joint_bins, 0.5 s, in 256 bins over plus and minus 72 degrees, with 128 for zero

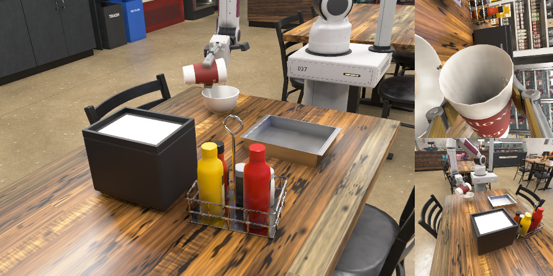R joints 58 48 130 -74 -76 -91, 476 -241 136, 94 26 -22, 20 12 97, 66. Camera 1496 419 519, -74 -49 -45, -53 84 -5

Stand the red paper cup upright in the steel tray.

124 126 131 135 129 177 112
